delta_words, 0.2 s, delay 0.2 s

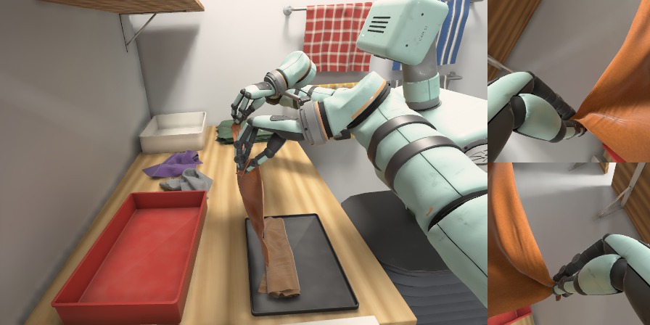R -23 203 679, -57 82 -4, -65 -48 -59, 0, tips 13 35 106, 19 43 106, 3 38 105. L -8 202 423, -57 82 -4, 76 51 -42, 0, tips 11 -32 105, 14 -42 105, 3 -39 105. Base. Camera 1258, -2 43 90, 100 5 0

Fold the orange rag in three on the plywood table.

R left 2 down 2 near 1 tipaway 0t503533484i496479489m502492495 L left 2 down 2 tipaway 0t504482493i502511496m501505498 B500500500
